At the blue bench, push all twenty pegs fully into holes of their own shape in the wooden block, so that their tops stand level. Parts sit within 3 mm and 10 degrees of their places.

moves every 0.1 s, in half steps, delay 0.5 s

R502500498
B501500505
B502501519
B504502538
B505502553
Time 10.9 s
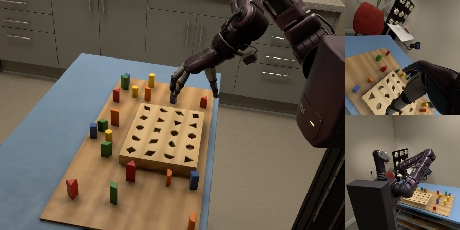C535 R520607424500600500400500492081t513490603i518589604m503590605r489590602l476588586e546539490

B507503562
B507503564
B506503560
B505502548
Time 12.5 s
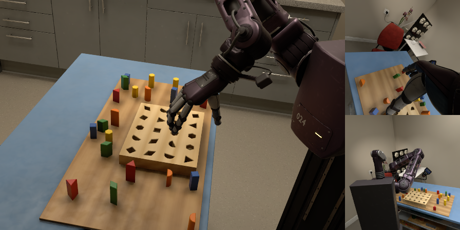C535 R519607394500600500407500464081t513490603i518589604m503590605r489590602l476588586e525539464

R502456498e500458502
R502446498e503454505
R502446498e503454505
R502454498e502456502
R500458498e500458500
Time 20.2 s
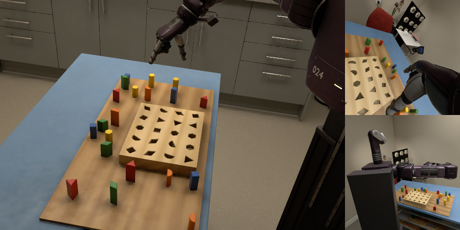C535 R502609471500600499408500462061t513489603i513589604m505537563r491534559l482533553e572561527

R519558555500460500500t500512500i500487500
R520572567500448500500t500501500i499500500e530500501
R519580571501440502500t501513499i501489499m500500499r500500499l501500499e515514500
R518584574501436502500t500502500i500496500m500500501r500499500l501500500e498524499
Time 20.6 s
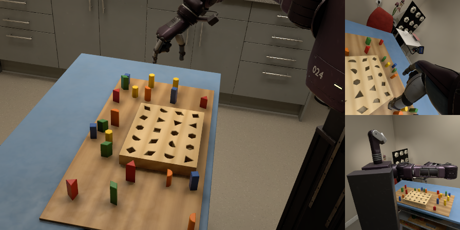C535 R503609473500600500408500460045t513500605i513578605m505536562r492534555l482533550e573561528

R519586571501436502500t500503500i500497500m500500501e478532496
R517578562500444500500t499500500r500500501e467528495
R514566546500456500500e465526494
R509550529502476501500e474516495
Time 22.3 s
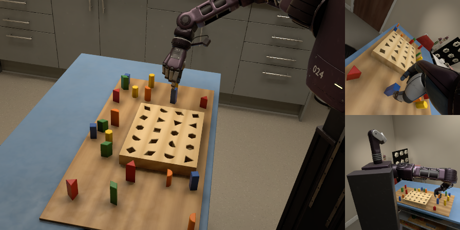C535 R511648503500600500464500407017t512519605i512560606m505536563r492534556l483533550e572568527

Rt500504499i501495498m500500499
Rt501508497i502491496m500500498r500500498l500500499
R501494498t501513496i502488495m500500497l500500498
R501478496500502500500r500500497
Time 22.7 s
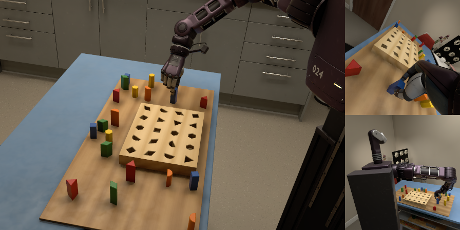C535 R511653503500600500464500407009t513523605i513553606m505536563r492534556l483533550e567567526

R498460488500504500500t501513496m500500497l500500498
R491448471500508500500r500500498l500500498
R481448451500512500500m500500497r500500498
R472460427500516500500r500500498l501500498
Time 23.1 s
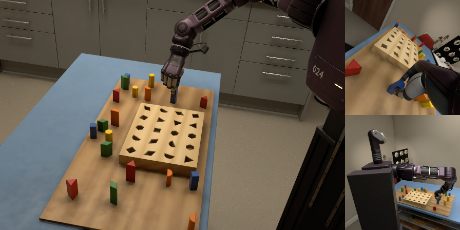C535 R511653503500600500464500407007t513524605i513550606m505536562r492534555l483533550e567567526

R466474408500520500500
R464486400500522500500t502512497m500500498r500500498l500500498
R463492398500522500500
R463496398500522500500
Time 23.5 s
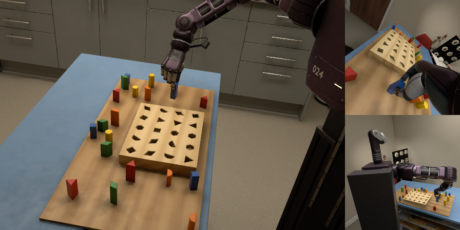C535 R510646501500600500461500408006t512525604i513550605m505537558r492534552l482533547e571565527

R463496398498522501500m500500498r499501498l500501499
R465496398498522501500
R465496398500522500500
R463496398500522500500m500501499r500501499l500501499
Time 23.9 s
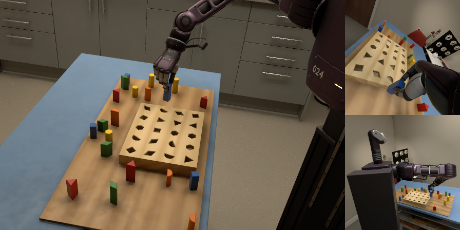C535 R504640487500600500451500413006t513525604i513550605m505537557r492533550l483533545e565561526

R464496400500522500500
R464498402500522500500e423512440
R467500404501520502500e429512438
R468502414499516502500e439518437
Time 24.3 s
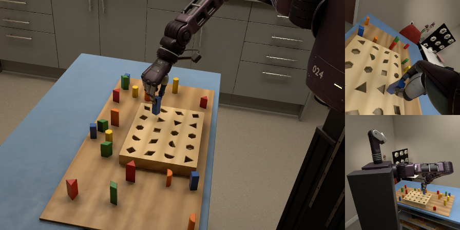C535 R495640463500600500437500422006t513525604i513550605m505537554r492534548l482534544e550561521

R475508432498512501500e455518447
R487514456e469512461
R494516475e485514479
R499510490501502502500e496510493
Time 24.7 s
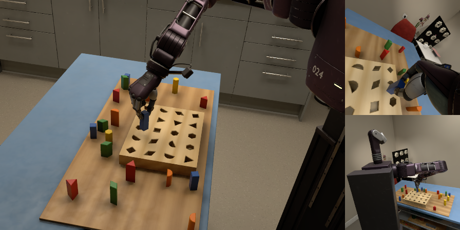C535 R488639443501600500426501433007t513525604i513550605m505538553r492535547l482535543e533564509

hold
hold
hold
hold
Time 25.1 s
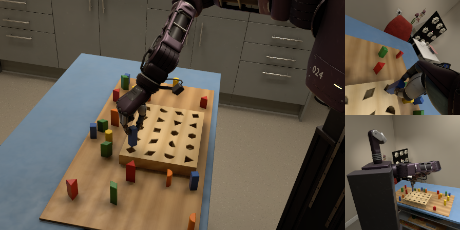C535 R482641428501600500420500439007t513525604i513550605m505538553r492535547l482535543e523567498

R502498499
R502498501
hold
hold
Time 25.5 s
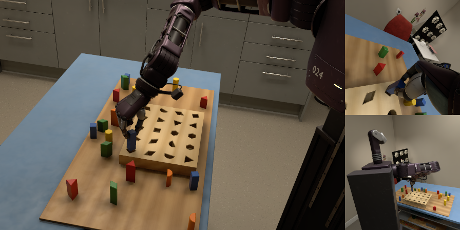C535 R482643427500600500420500440007t513525604i513550605m505538553r492535547l482535543e522568497

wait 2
R502502499
R500504500502500501500
R500508500
R501510498
R501510498
R502510499
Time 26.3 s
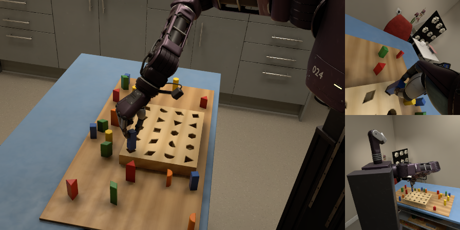C535 R482643427500600500420500440007t513525604i513550605m505538553r492535547l482535543e522568497

R502512499
R503512497
R503510497
R502510499
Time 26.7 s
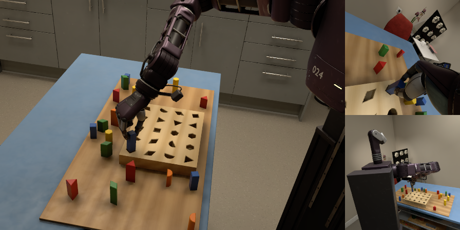C535 R482644427499600501420500440007t513525604i513550605m505538553r492535547l482535543e522569497

R502512499
R502512499
R502510499
R502510499
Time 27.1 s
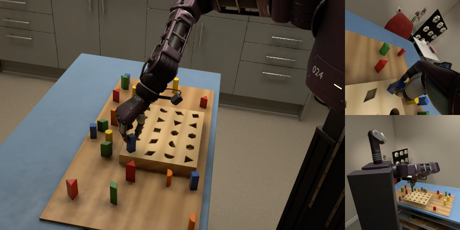C535 R482647427499600501420500440007t513525604i513550605m505538553r492535547l482535543e522570496

R501512498
R501510498
R501506498
hold
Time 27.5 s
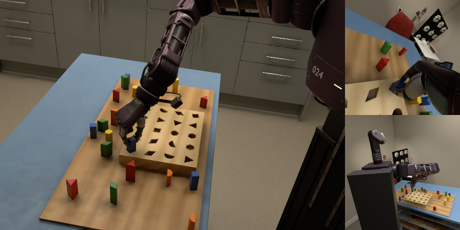C535 R482649427499600501420500440007t513525604i513550605m505538553r492535547l482535543e522572495

hold
R502500499t501508498i501493498r500501500
R502498499t500501500i500499500r500501500
R502496499t500498500i500502500r500499500
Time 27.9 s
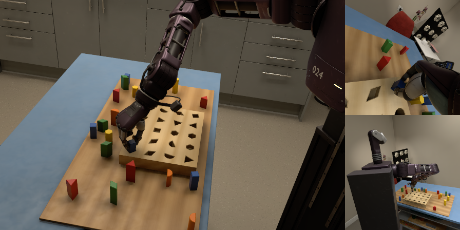C535 R482652427500600501420500440007t513525604i513550605m505538553r492535547l482535543e522573495

R502494499t500496500i500503500r500499500
R501496498t500492500i500509500m500500501r500499501l500500501
R501500498t500490500i500512500m500501503r500500502l501498502
R501500498t500494500m500499505r500499505l500498504
R500494500m500500505r500499504l500499503
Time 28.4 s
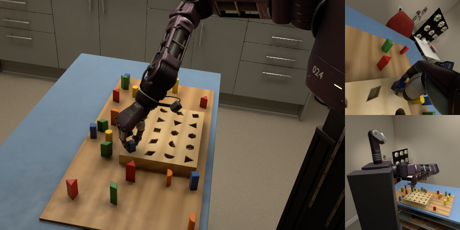C535 R482652427499600501420500440008t513524605i513551606m505538553r492536547l482535543e522573495

R495484504500498500500i500501500m500500505
R488478510500492500500m500499504r500500502l500500501
R481480520499476498500m500499503l500500501
R473486527499458498500r500500502l500500501e488446495
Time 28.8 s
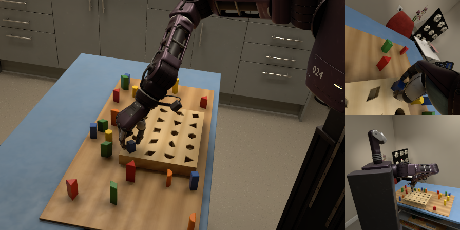C535 R482651427499600501420500440020t513517605i513560606m505538554r492534548l482534544e522573495

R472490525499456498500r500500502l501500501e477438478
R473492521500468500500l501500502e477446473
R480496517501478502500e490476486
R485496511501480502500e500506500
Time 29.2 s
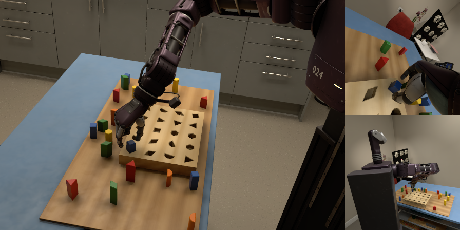C535 R480649428499600501421500438024t513514605i513564606m505537561r492533552l482533547e522571496

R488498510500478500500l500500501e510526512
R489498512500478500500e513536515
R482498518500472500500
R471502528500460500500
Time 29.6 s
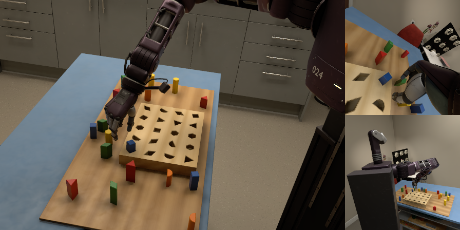C535 R475647434501600500441501419024t513514605i513564606m505537562r492533555l482533548e519560493

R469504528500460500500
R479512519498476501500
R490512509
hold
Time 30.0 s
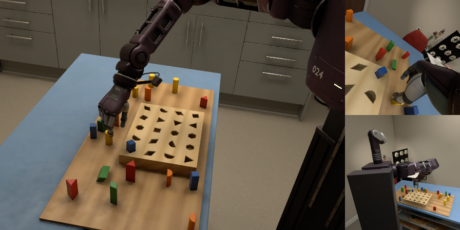C535 R471647436500600500453500412024t513514605i513564606m505537562r492533555l482533550e520564494

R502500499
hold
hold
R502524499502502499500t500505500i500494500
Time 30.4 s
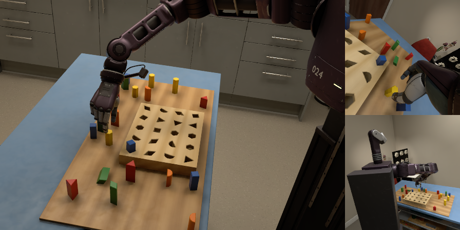C535 R465648442500600500475500403024t513514605i513564606m505537562r492533555l482533550e520572492

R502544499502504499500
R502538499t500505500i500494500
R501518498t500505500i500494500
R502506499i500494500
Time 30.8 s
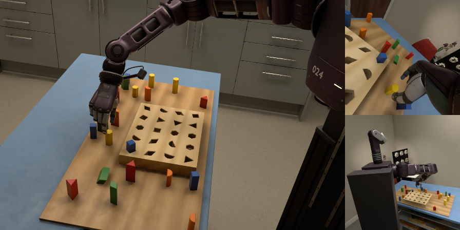C535 R465649442500600500476500403024t513514605i513564606m505537562r492533555l482533550e520573491

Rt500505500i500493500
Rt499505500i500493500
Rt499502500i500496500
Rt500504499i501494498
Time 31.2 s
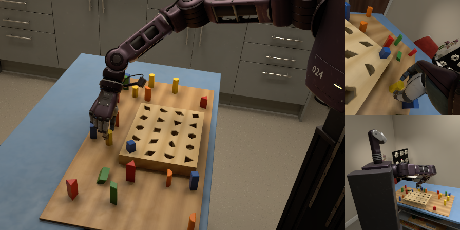C535 R464656442501600500474500403016t513519605i513558606m505537562r492533555l482533550e519577489

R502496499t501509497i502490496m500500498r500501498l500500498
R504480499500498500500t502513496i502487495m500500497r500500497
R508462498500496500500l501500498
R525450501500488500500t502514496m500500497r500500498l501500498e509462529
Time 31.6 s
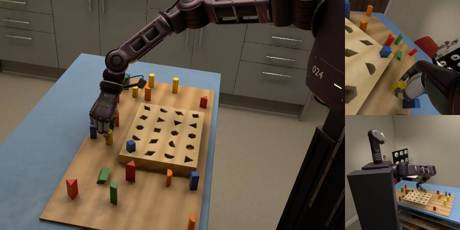C535 R465656442500600500474500403009t513523605i513552607m505537562r492533555l482533550e519578489

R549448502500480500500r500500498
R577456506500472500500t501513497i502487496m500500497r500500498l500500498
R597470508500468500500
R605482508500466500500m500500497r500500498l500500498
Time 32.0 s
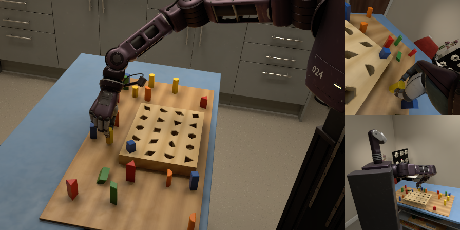C535 R465654442500600500475500403008t513523604i513550606m505537560r492534553l482533548e519577489

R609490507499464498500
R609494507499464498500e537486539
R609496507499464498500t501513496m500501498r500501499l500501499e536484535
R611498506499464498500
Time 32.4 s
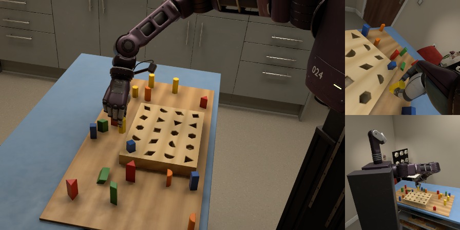C535 R476644443500600501490500401008t513523605i513551606m505537557r492534551l483533546e523569497

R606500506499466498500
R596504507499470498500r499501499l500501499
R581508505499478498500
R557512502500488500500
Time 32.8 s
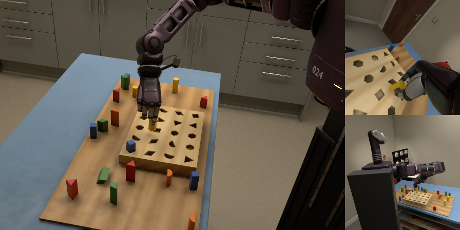C535 R495643445499600500512500401008t513523605i513550606m505537555r492533549l482533545e531566507

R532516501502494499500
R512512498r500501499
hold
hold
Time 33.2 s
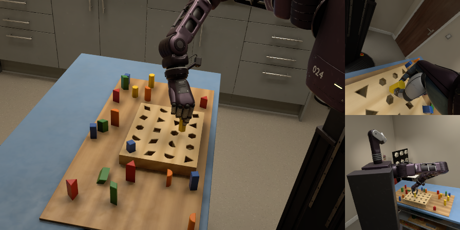C535 R519643447500600500537500407008t513523604i513551606m505538553r492535548l482535543e538565513

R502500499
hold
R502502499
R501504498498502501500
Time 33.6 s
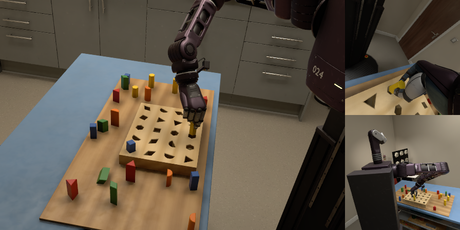C535 R524645447500600500540500409008t513523604i513551606m505538553r491536547l482535543e540565514

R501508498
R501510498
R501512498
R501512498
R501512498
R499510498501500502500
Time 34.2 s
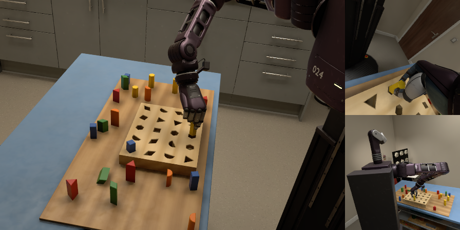C535 R525646447500600500540500408008t513523604i513551606m505538553r491536547l482535543e540565514

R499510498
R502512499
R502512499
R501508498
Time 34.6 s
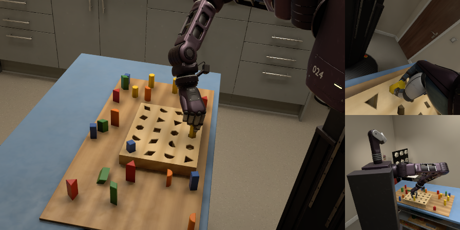C535 R525649447500600500540500408008t513523604i513551606m505538553r491536547l482535543e540566514

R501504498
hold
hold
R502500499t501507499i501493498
